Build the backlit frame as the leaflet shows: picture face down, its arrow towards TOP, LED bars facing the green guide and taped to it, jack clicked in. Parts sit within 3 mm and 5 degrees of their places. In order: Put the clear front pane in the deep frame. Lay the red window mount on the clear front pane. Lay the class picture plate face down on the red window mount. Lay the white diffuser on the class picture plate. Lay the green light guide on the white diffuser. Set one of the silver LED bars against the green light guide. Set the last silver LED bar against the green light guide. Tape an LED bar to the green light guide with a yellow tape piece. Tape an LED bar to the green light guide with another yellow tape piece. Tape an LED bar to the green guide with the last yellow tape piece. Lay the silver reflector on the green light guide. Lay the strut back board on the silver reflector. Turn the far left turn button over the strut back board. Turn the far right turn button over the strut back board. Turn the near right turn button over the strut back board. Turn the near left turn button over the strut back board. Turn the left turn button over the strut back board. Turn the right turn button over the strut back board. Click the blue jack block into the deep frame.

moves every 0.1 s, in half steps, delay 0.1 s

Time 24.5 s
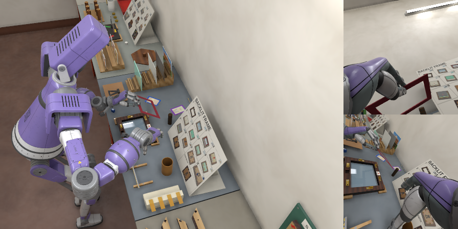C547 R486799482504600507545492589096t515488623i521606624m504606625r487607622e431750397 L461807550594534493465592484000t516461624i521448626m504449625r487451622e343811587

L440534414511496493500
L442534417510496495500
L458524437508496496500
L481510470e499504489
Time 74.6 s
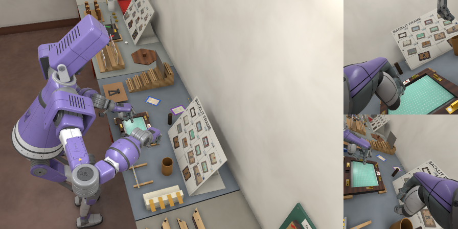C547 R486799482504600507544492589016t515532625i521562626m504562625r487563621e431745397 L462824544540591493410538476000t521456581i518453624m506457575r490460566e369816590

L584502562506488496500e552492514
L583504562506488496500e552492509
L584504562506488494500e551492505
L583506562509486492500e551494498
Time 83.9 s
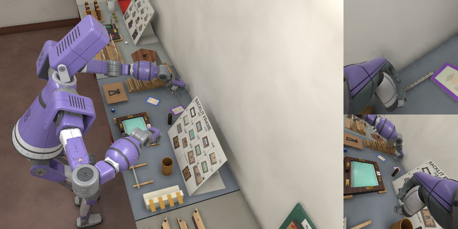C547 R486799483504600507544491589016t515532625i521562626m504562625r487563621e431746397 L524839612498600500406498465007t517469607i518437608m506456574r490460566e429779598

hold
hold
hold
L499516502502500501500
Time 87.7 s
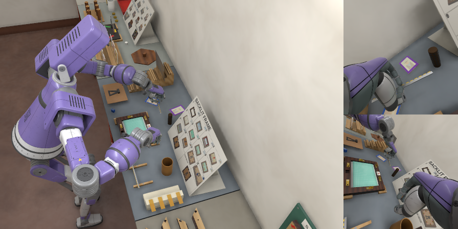C547 R486799483504600507544491589016t515532625i521562626m504562625r487563621e431746397 L487826578497600499405497468000t517464607i519446608m507456568r490459560e403793611

L433504412
L432512414
L430518413e494530466
L428520414
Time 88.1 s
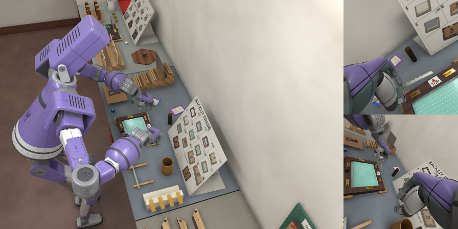C547 R486799483504600507544491589016t515532625i521562626m504562625r487563621e431746397 L472827559497600499405497468000t517464607i519446608m507456568r490459560e401799605

L430522419
L430524419502500501500
L429524417e493534447
L445516437e495524460
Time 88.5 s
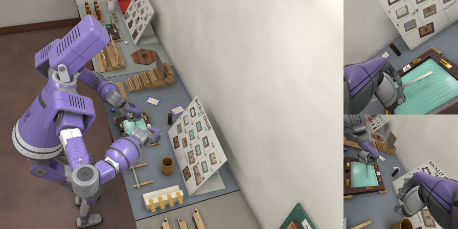C547 R486799483504600507544491589016t515532625i521562626m504562625r487563621e431745397 L457832541497600500405497468000t517464607i519446608m507456568r490459560e399807595

L474508472
L494502494
L500502500499500502500
hold
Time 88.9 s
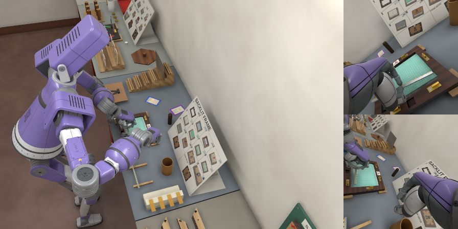C547 R486799483504600507544492589016t515532625i521562626m504562625r487563621e431745397 L451834535497600500405497468000t517464607i519446608m507456568r490459560e399809592

L498504499498500499500
L494512498492498497500
L490518499491496497500
L490518499491496497500
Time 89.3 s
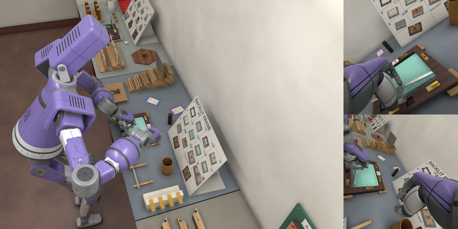C547 R486799482504600507544491589016t515532625i521562626m504562625r487563621e431745397 L451836535498600496406497467000t517464607i519446608m507456568r490459560e395809593

L492516497492498497500
L496514499494498498500
L494510498
L492504497500500500500
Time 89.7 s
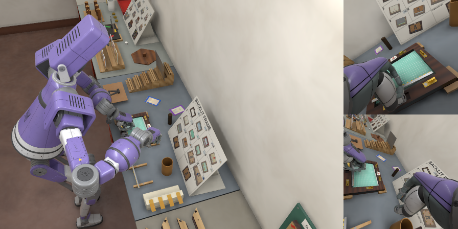C547 R486799483504600508544491589016t515532625i521562626m504562625r487563621e431745397 L449839534499600491406496465000t517464607i519446608m507456568r490459560e391810594

L492502497502500501500
L496506499504500501500
L501508498
L501506498502498501500
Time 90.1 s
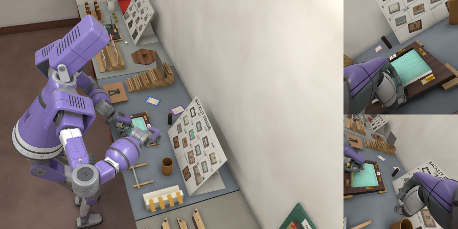C547 R486799483504600508544491589016t515532625i521562626m504562625r487563621e431745397 L448840534499600493406497465000t517464607i519446608m507456568r490459560e391811594

hold
L498504499
hold
L500504500498500499500
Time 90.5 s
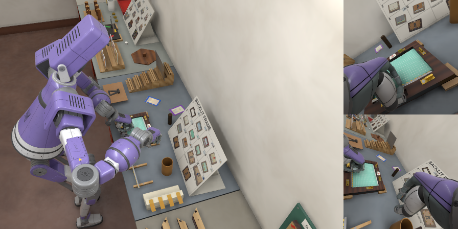C547 R486799483504600507544491589016t515532625i521562626m504562625r487563621e431745397 L448840534499600493407497464000t517463606i519446608m507456568r490459560e391811593

hold
hold
Lt501498500i500503498
Lt500499500i500501499
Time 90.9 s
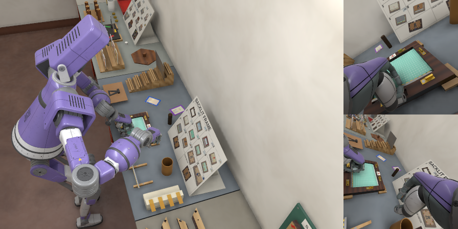C547 R486799483504600507544491589016t515532625i521562626m504562625r487563621e431745397 L448840534499600492407497464000t517463606i519446608m507456568r490459560e391811593

Lt500501500i500499500
Lt500502500
Lt500503500i500498500
Lt500504501i500497500
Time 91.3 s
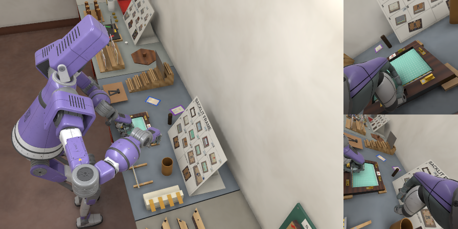C547 R486799482504600507544491589016t515532625i521562626m504562625r487563621e431745397 L448841533499600493407497464000t517464605i519444608m507456568r490459560e391811593

Lt500506502i499496500
Lt500506502
Li500498500
Lt500504501
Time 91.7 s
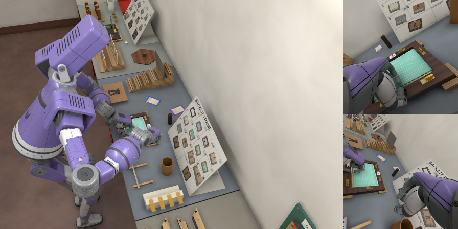C547 R486799483504600507544491589016t515532625i521562626m504562625r487563621e431745397 L448840534499600493407497464005t517469605i518440608m507456568r490459560e391811593

hold
L500498500
L500492500
L500476500t501500501i500498500m500500501r500500501
L500466500t500497501i499498500m500500504r500501503e519494500
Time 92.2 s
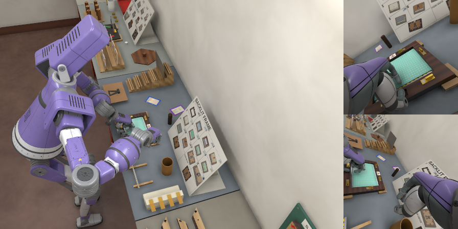C547 R486799483504600507544491589016t515532625i521562626m504562625r487563621e431745397 L448839534499600493407497464008t517471606i519440608m507456568r490459560e392811593

L500476500t500496500m500500505r500501504
Lm500500504r500501504
hold
Lm500500502
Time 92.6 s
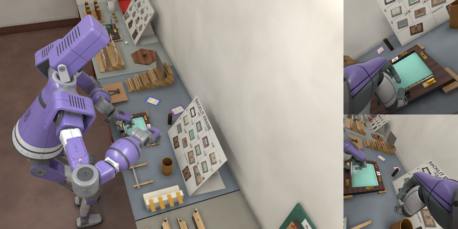C547 R486799483504600507544491589016t515532625i521562626m504562625r487563621e431745397 L448835534499600493407497464005t517468606i518438608m507457573r490460565e394810593

L503502503502500501500r500500501
L521508520505500504500
L538514536507500504500
L538524536508500503500
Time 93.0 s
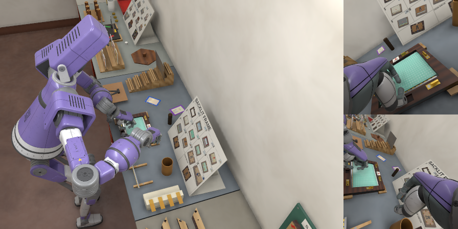C547 R486799482504600507544491589016t515532625i521562626m504562625r487563621e431745397 L452837538497600496407496464005t517467606i518438608m507457574r490460566e395809595

L528528524506500502500
L513522511
L503514503
L498512499
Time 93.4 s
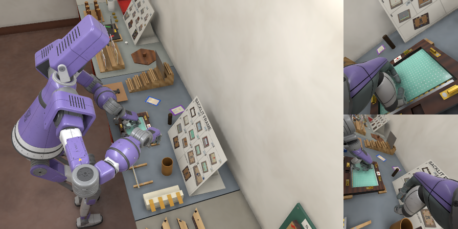C547 R486799482504600508544491589016t515532625i521562626m504562625r487563621e431745397 L456841541496600498407496464004t517467606i518438608m507457574r490460566e395808596

L498514499
L496512499
hold
L491510497
